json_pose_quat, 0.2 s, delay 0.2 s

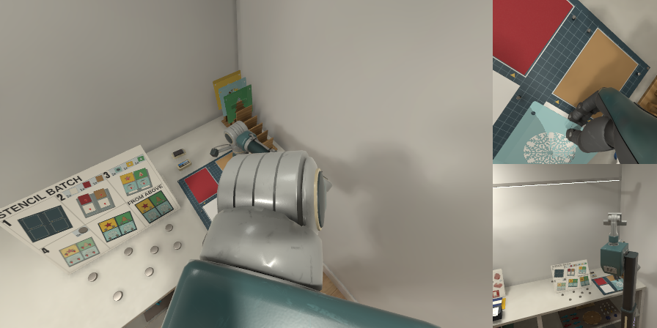R 165 -484 37, -56 48 -68, 48 -49 -73, 0, tips 14 42 124, 24 53 126, 6 54 125, -10 43 56, -22 42 51. Base. Head -77 57. Camera 67 -74 786, 13 -53 -84, -97 -23 0
{"arm": {"position": [0.165, -0.484, 0.037], "rotation": [0.358, -0.844, -0.357, 0.178], "gripper": 0.000, "thumb": [0.014, 0.042, 0.124], "index": [0.024, 0.053, 0.126], "middle": [0.006, 0.054, 0.125], "ring": [-0.010, 0.043, 0.056], "little": [-0.022, 0.042, 0.051]}, "base": [0.000, 0.000, 0.000], "head": [-1.337, 0.989]}

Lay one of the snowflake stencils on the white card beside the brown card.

{"arm": {"position": [0.164, -0.482, 0.036], "rotation": [0.356, -0.845, -0.357, 0.177], "thumb": [0.016, 0.053, 0.120], "index": [0.023, 0.048, 0.123], "middle": [0.006, 0.049, 0.122], "ring": [-0.011, 0.043, 0.056], "little": [-0.021, 0.041, 0.051]}}
